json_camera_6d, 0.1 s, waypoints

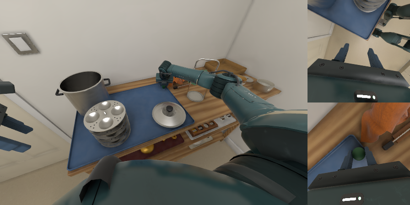R 76 -134 767, 6 27 96, 100 6 -7, 35. L -375 103 297, 13 64 76, 59 57 -58, 58. Base. Camera 480, 0 -71 -70
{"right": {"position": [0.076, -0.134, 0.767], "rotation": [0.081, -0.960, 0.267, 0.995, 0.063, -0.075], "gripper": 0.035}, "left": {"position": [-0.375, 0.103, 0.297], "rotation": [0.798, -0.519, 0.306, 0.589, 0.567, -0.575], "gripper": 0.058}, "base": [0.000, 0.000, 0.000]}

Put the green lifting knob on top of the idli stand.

{"right": {"position": [0.076, -0.134, 0.767], "rotation": [0.081, -0.960, 0.267, 0.995, 0.063, -0.075], "gripper": 0.000}, "left": {"position": [-0.375, 0.103, 0.297], "rotation": [0.796, -0.522, 0.307, 0.592, 0.565, -0.575], "gripper": 0.058}, "base": [0.000, 0.000, 0.000]}
